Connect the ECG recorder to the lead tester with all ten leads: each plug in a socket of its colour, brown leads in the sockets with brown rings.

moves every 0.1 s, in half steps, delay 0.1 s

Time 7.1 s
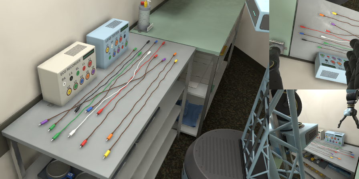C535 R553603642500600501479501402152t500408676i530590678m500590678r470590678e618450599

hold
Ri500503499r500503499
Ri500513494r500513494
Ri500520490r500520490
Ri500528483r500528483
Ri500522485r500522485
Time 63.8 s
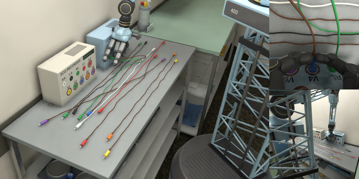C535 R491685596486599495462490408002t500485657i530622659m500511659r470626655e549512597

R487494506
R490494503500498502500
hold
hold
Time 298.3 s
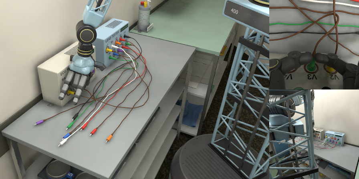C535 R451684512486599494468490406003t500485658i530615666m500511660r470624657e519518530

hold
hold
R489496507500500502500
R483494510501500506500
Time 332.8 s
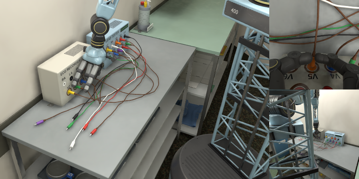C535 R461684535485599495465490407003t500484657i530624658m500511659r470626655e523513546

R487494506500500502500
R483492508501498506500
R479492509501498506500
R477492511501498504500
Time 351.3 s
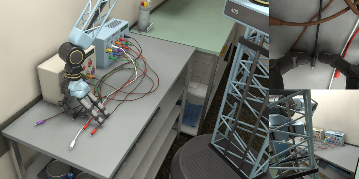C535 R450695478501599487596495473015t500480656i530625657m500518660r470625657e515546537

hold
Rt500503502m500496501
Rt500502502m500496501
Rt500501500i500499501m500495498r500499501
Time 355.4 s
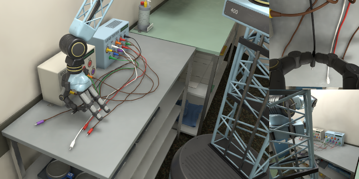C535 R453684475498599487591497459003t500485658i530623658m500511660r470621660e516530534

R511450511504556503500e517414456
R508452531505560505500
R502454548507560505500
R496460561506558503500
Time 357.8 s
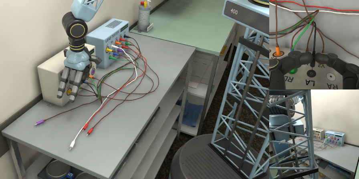C535 R452670505500599512463511408003t500485658i530623658m500511660r470621660e521510512

R483502506503500508500
R483500510503498510500
R483496508503498510500
hold
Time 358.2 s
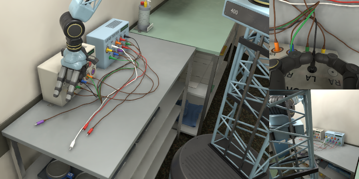C535 R449670506496599513463510408003t500485658i530623658m500511660r470621660e521511511

R490496503
hold
hold
R487494506501496504500r500508493
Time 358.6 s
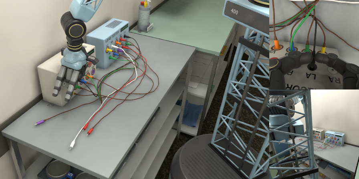C535 R448669507494599514463511408003t500485658i530623658m500511660r470621661e521511511

R481492508501492506500
R477492509503492508500r500508493
R479492509r500507493
R481492506r500504496
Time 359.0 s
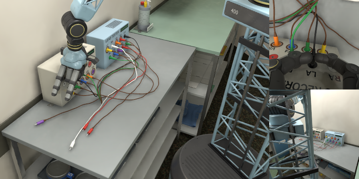C535 R446669508491599514466511406003t500484659i530623658m500511660r470626656e522510510

Rr500500499
Rr500495504
R486494504498502500500r500494505
Rr500495505
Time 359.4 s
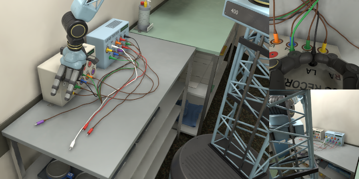C535 R446669508489598515468511406004t500484659i530623658m500511660r470626655e522510509

Rr500498503
Rr500498503
Rt500511493i500503497m500484490r500501499
R495496505t500505497i500501499m500493496r500499501
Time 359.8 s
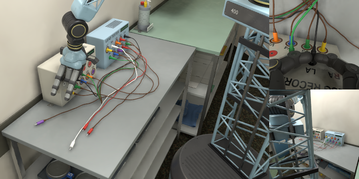C535 R445669508488598515469511406004t500483659i530623658m500510660r470625656e522509509

R498496502t500500499i500501500m500501500
R500496500t500499500
Rt500499500i500501499m500501500r500500499
R502500502498504500500t500499500i500499501m500501500r500501499
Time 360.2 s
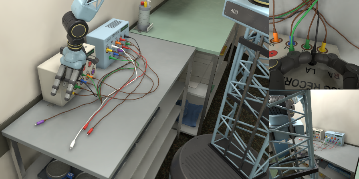C535 R445668507488598515468511406006t500483659i530623658m500512660r470625656e522509508

R506502501501502506500t500497500i500501500m500502500
R512506498503500510500t500495500m500506500r500501500
R513506494503498510500t500497499
R513506494503496512500t500499499m500505500
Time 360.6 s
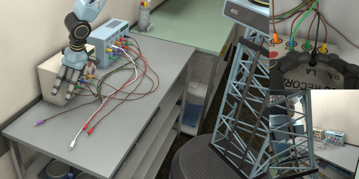C535 R447669507484597517468511406012t500479659i530624658m500515660r470625657e523507503

R512506497503496512500t500501499i500501499m500502500
R512504497503498508500
R506502499i500502498
R500500500500500502500
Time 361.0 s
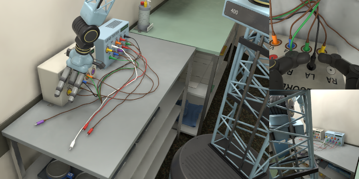C535 R449670506477596518469511405015t500480658i530623659m500518661r470625656e525506496

hold
Ri500503497
Rt500501500i500502498m500499500
Rt500504500m500495500
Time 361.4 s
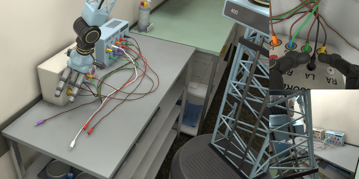C535 R449670506477596518469510405015t500480658i530622659m500518661r470625656e525506495

Rt500505500m500494500
Rm500494499
Rt500504500i500503497m500494499
Rt500500499m500497498r500500501
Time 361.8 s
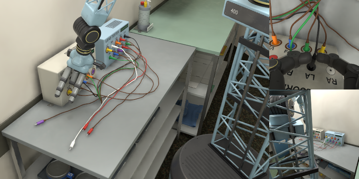C535 R449670506477596518469510405006t500484658i530622660m500513661r470625656e525506495

Rt500507495i500501499m500486491r500497503
Rt500515490i500497502m500475482r500493506
Rt500520486i500494505m500470476r500493506
Rt500521486i500493505m500469476r500492506
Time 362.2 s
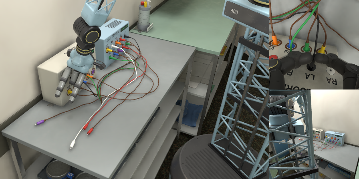C535 R449670506477596518469510405002t500485657i530617664m500510659r470621660e525506495

Rt500522485i500495504m500467474r500492506
Ri500496503r500492506
Ri500494504m500467474r500492505
R498498498t500522485i500497502r500492505
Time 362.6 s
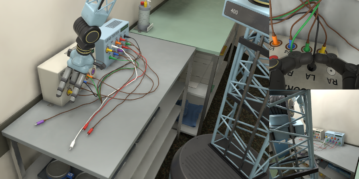C535 R449670507477596518469510406000t500486657i530611668m500509659r470612667e525506495

R496496499m500466473r500492505
R490496501i500498501r500492505
R484496504t500523485r500492504
R481494506
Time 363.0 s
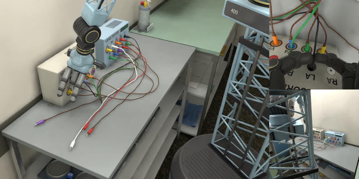C535 R449670507477596518469511406000t500486657i530607671m500509659r470603672e525506496

R477494507i500497502r500496502
R476494505t500523484i500497502r500496502
hold
Ri500499500m500465472
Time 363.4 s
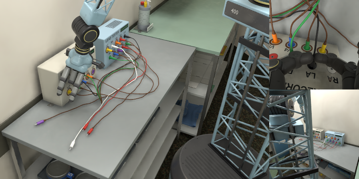C535 R448670507477596518469511406000t500486657i530603673m500510660r470596676e525507497

hold
hold
R488496502t500519487i500504498m500470477r500504498
R492496501t500508494i500513492m500487490r500517491
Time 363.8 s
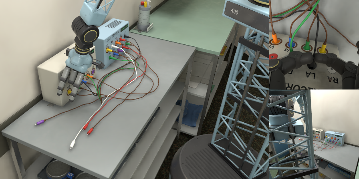C535 R448670507477596518469511406000t500486657i530603673m500510660r470595676e525507497

R496496499t500496500i500519486m500504499r500524486
R498496498t500493500m500509500r500521486
R500494498t500493501i500509492m500510501r500515488
R502494500t500494500i500507493
